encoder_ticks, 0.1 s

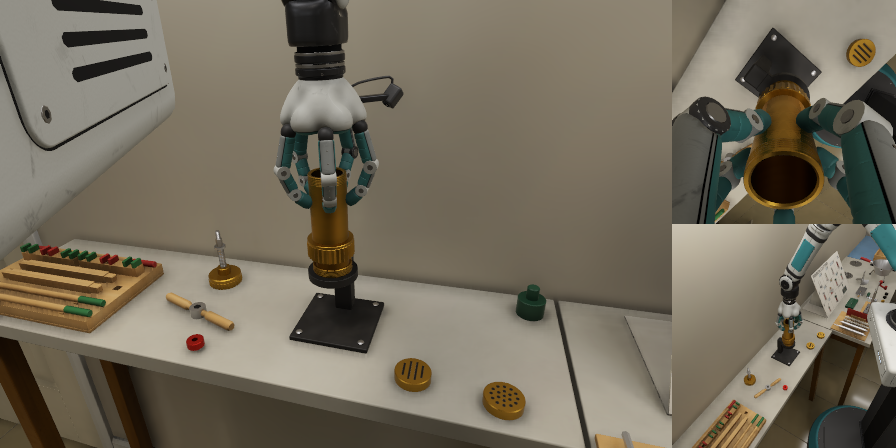R joints 26 40 115 0 26 -167, 478 -206 223, -1 0 -100, -78 62 0, 44, tips 0 -30 146, 29 -10 146, 18 24 146, -17 24 146, -29 -9 146. Torso joints 910. Base. Camera -67 -163 433, 90 -9 -42, -12 -99 -5
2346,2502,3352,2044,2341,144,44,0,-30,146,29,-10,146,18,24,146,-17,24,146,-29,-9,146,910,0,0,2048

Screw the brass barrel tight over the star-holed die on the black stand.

2346,2512,3350,2044,2331,144,29,0,-10,136,-1,0,130,2,-1,130,-1,2,131,0,0,130,910,0,0,2048
